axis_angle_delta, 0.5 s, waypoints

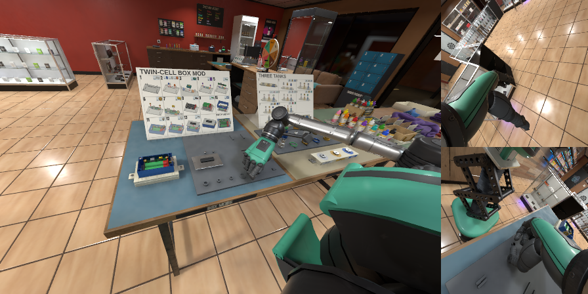R 308 -416 10, 0 5 -100, -17 98 5, 6, tips 18 32 106, 18 62 107, 6 44 74, -10 40 66, -21 39 60. L 477 359 298, 0 0 -100, -85 -53 0, 96, tips 15 12 123, 21 -106 124, 4 -106 125, -13 -107 122, -28 -104 102. Base. Head -40 30. Camera 134 -59 392, 58 -56 -59, -64 -76 9

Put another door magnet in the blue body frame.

right position: 0.0 0.0 -0.2; gripper: 0.0; thumb: 0.0 0.4 0.0; index: 0.0 -0.5 0.1; middle: 0.0 -0.1 0.1; ring: 0.0 0.0 0.1; little: 0.0 0.0 0.1
left position: 0.0 0.0 0.0
